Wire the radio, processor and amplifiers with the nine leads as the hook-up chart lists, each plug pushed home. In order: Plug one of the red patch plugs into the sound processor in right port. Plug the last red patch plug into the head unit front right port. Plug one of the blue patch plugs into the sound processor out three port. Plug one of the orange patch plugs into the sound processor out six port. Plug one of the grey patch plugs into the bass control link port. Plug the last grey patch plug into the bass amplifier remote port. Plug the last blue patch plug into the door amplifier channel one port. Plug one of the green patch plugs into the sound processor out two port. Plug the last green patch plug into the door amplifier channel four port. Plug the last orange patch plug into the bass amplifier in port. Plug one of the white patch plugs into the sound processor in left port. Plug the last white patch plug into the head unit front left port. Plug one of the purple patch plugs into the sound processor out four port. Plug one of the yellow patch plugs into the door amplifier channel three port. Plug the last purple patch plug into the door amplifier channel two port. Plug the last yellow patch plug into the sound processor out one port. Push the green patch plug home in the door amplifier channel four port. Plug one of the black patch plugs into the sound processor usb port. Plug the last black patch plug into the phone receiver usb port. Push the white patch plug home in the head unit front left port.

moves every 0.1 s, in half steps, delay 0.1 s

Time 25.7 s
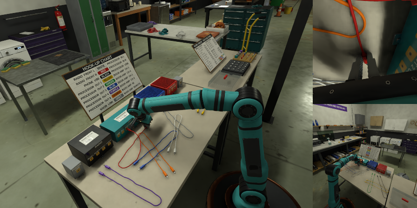C534 R474701481517593534411500545012

R498484494
R495464488
R488430477500496502500
R477404462500490502500
R461400439500470500500
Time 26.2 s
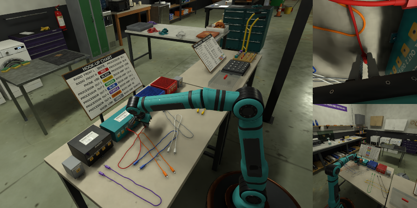C534 R473696479517593534411500545012

R442414415500446500500
R430448398500424500500
R424474392500410500500
R424496390498404500500
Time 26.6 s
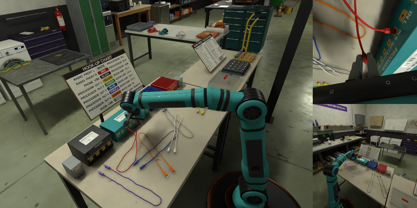C534 R464680466507593537402500519012

R422502390498402502500
R424506388498402502500
R424508388498402502500
R424518396498408502500
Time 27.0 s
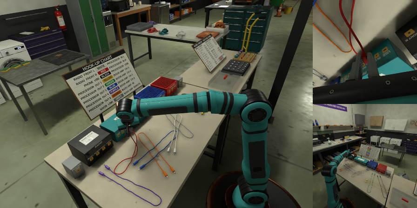C534 R450680447486593535408501461012

R427532410498416502500
R436552447498442504500
R449564486498470502500
R461550513498490502500
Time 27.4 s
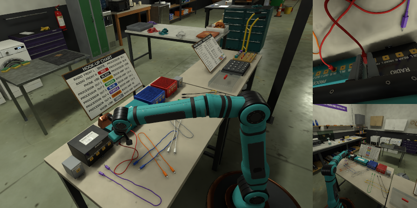C534 R437685430471593524440501420012

R470528522
R483506515
R495498508
hold
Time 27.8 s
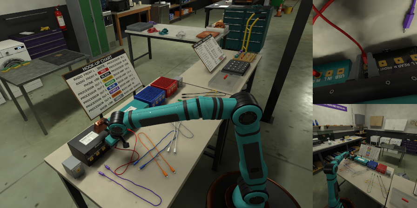C534 R431692433469593521443500418012

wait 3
R502498502
hold
hold
R502498504
R500498506500498502500
R495498510
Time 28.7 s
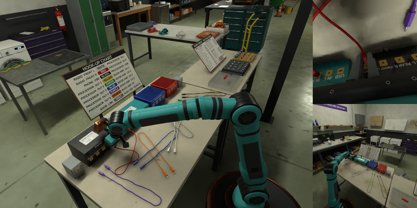C534 R430692433469593522443500418012

R489496511
R479496516
R472498520
R476498520
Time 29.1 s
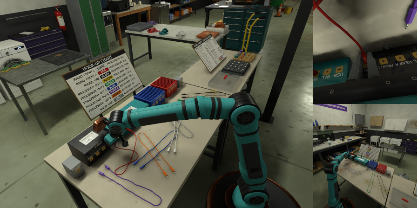C534 R429692434469593521444500417012

hold
hold
hold
R500498504
R504498500
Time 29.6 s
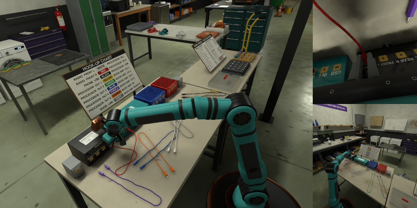C534 R427692436470593520444500417012

hold
hold
R504498502500500500516
hold
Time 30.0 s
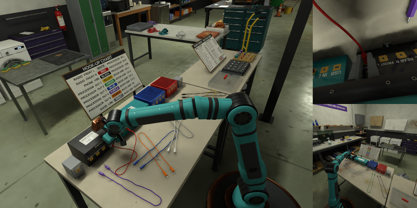C534 R427692436469593521444500417012

hold
hold
R504492500
R506478496
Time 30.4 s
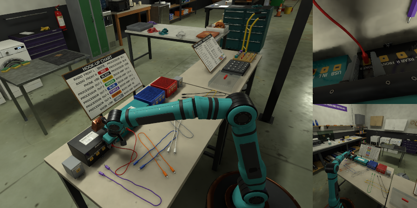C534 R427693436469593521444500417028

R515462491500496500500
R538446473498476494500
R566440451495452488500
R591454433492428479500
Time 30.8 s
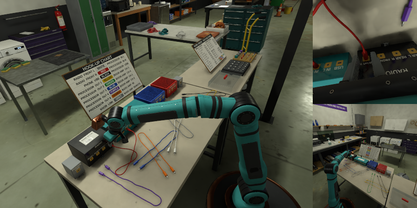C534 R430686433469593518450501413028

R604478422492412475500
R611496420494402471500
R613500419498398470500
R615498421502398470500
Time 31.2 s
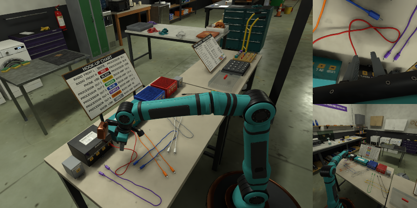C534 R448682420479598501502501400028

R614504425506400470500
R601524434508412475500
R584550446510428479500
R553562468507454487500
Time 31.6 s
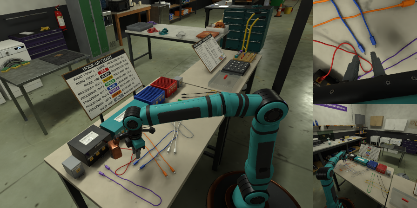C534 R467685407496600498557501418028

R525556486
R508534497
hold
hold
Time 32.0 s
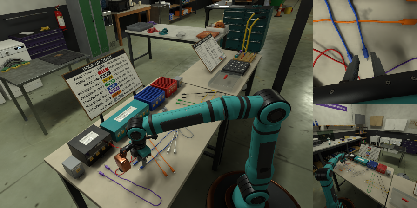C534 R472694404500600500568500427028

R502498500
hold
R502500502
R500514500
R500528500
R500538500
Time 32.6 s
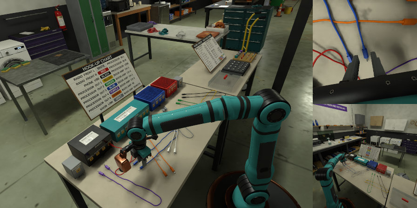C534 R472694404500600500568500427028

R502536500
R502524500
R502514500500500500472
hold
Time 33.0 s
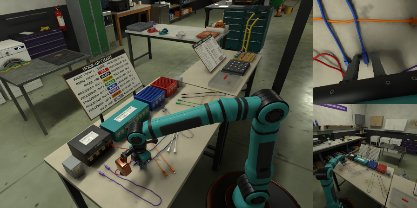C534 R471701404500600500568500427028

hold
hold
R502496502
R503482508
R503462516
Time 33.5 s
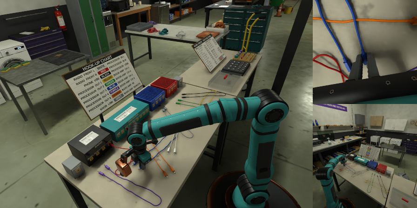C534 R471702404500600500568500427012

R503428536500506502500
R503404560500518502500
R505398595500538500500
R507412619500558500500
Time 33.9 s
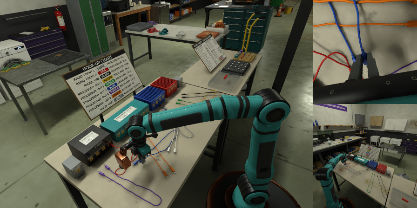C534 R471692409500600500565500424012

R507438641500578500500
R508460651502588500500
R508482657502592500500
R508498659502590500500
